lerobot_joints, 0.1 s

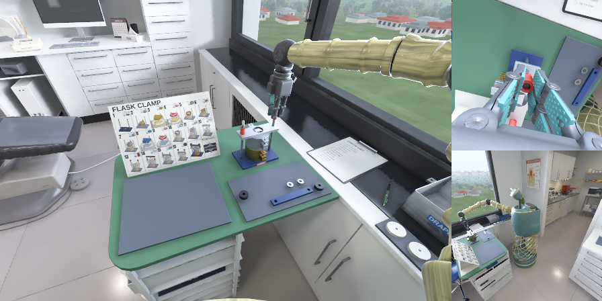R joints 118 38 57 80 -66 -80 -72, 873 -285 226, 0 0 -100, -96 -27 0, 16. Torso joints 543. Base. Head -5 40. Camera 135 -8 656, 76 -7 -64, -9 -100 0
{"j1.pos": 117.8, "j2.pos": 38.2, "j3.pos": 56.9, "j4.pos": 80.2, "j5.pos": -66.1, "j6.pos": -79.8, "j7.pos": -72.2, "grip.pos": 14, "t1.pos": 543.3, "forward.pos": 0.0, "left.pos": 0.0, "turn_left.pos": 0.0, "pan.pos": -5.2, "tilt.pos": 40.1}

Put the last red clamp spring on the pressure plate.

{"j1.pos": 117.1, "j2.pos": 38.5, "j3.pos": 57.4, "j4.pos": 80.6, "j5.pos": -66.7, "j6.pos": -79.7, "j7.pos": -71.8, "grip.pos": 8, "t1.pos": 543.9, "forward.pos": 0.1, "left.pos": 0.0, "turn_left.pos": 0.0, "pan.pos": -5.3, "tilt.pos": 40.1}
